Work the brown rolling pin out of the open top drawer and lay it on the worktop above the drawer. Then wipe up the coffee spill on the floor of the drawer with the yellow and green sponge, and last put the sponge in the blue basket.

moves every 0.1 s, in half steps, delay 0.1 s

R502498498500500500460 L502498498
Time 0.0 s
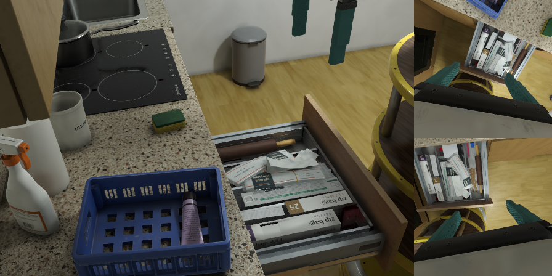C538 R545606511500600500464500593110e620491511 L543593424500600500464500593110e626498413

R502510498500500500460 L510500490
R502530498500502500460 L522500474
R504554501500504500500 L535500452
R504578501500504500500 L547500434
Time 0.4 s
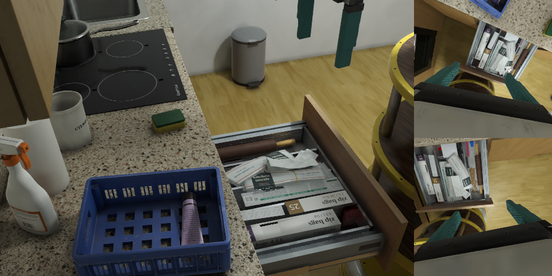C538 R545610511500600500465500594102e618492511 L546593420500600500464500593110e628498412

R502594498500506502460 L558500422
R501602496500506502460 L564500413
R503606495502506502500 L566500410
R503608495502506500500 L566500410
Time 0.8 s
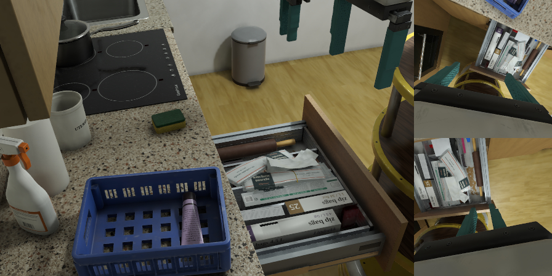C538 R545632511500600500469500595030e605496512 L558594403500600500464500593110e639494407

R501606494500506500500 L563500415
R502606492500506502500 L558502422
R502606490500506502500 L548502437
R502606490500506502500 L534500454
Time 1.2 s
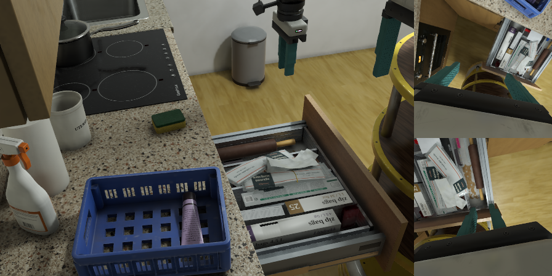C538 R545656509501600500473500596030e585507511 L571594385500600500464500593110e650492403

R500600490500506502500 L520498474
R503592488500506502500
R503576488 L504500499
R502554492502504500500
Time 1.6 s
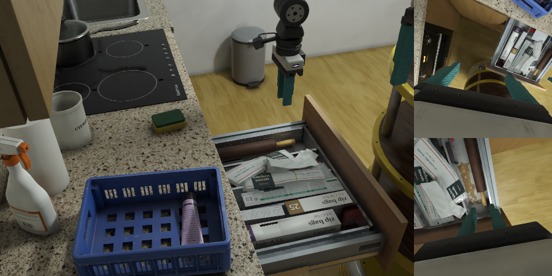C538 R545678506500600500477501597030e568523508 L574594380500600500464500593110e653491402

R501528496
R502508498
hold
hold
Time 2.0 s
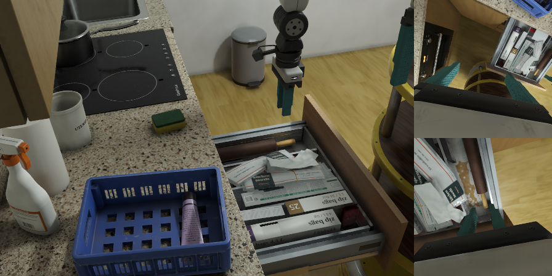C538 R545684506500600500479500598030e562529505 L574594380500600500464500593110e653491402

hold
hold
hold
L504498499
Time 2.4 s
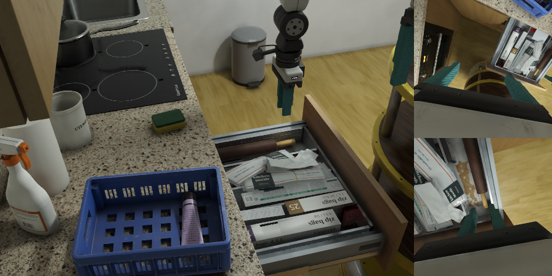C538 R545684506500600500479500598030e562529505 L574594380500600500464500593110e652491402

hold
hold
R502498500500500500491
hold
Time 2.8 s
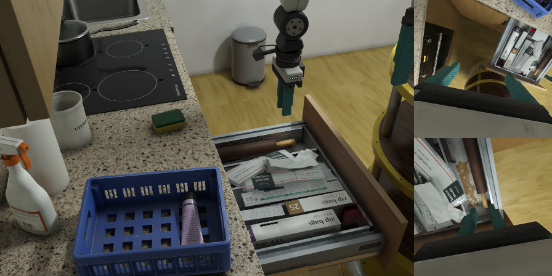C538 R545684506500600500479500598030e562529505 L574594380500600500464500593110e653491402

hold
hold
hold
hold
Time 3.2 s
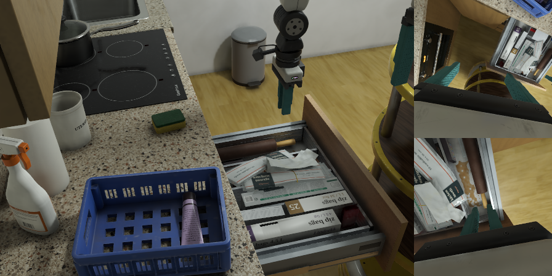C538 R545684506500600500479500598021e562529505 L574594380500600500464500593110e653491402

hold
hold
hold
R502510500502500502500
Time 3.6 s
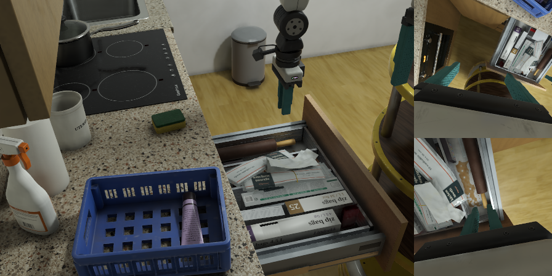C538 R545684506500600500479500598021e562529505 L574594380500600500464500593110e653491402

R502530500505500503500
R502552500510498502500
R500570502512498503500
R502572502512498503500
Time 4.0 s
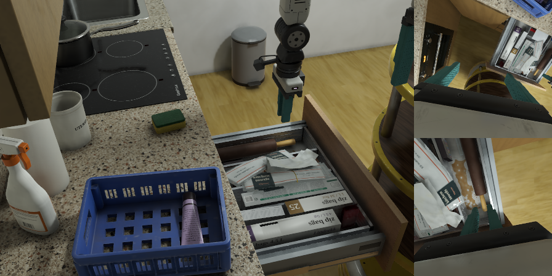C538 R545692506499600505478495597021e558535499 L574594380500600500464500593110e653491402

R502564502510500502500
R500554500507500504500
R502544500
R502534500
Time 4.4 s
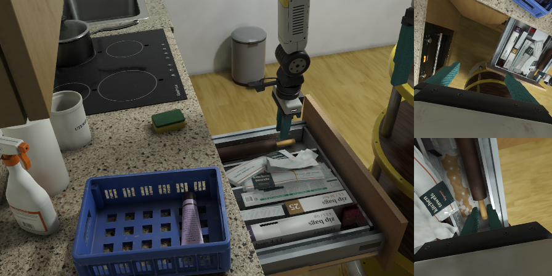C538 R545705506498599511478488597021e550550487 L574594380500600500464500593110e653491402

R502528500
R502526500
R502526500
R500524500
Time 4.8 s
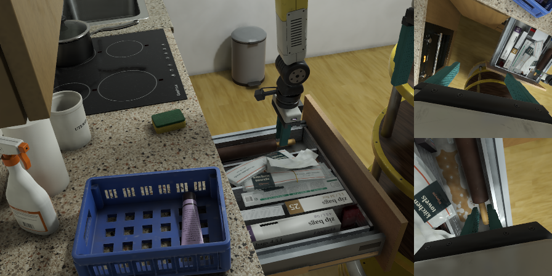C538 R545713506497599512478488597021e548557486 L574594380500600500464500593110e653491402

R498522500
R496518499
R494512499
R494506499
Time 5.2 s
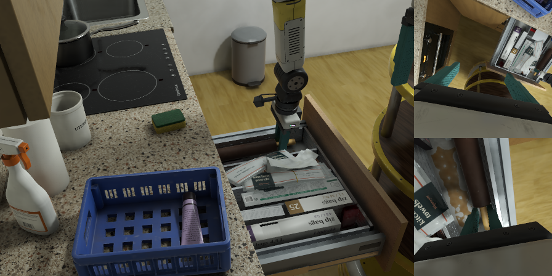C538 R545718506497599512478488597021e547563486 L574594380500600500464500593110e653491402

hold
R500498498
hold
hold
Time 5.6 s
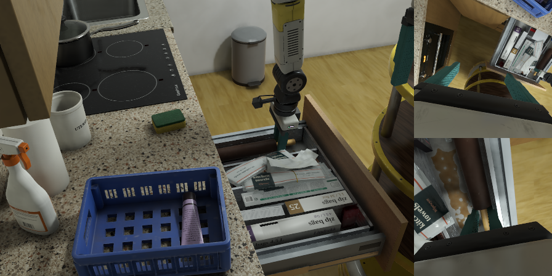C538 R544718506497599512478488597021e546564486 L574594380500600500464500593110e653491402

R502498500500500500479
hold
hold
hold
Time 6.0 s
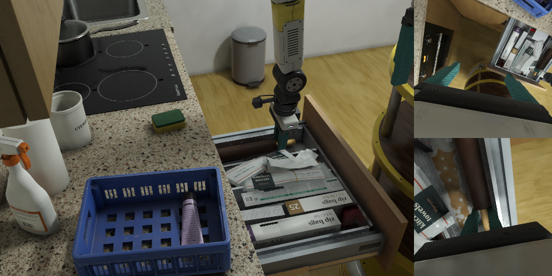C538 R544718506497599512478488597021e546563486 L574594380500600500464500593110e653491402

hold
hold
hold
hold
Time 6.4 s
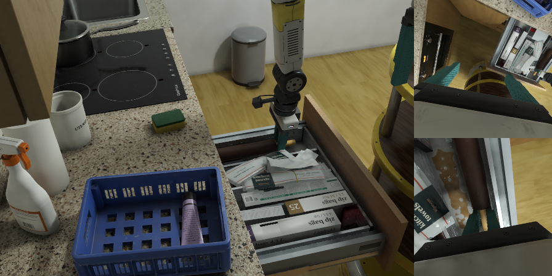C538 R544718506497599512478488597016e546563486 L574594380500600500464500593110e653491402

hold
hold
hold
R502484500
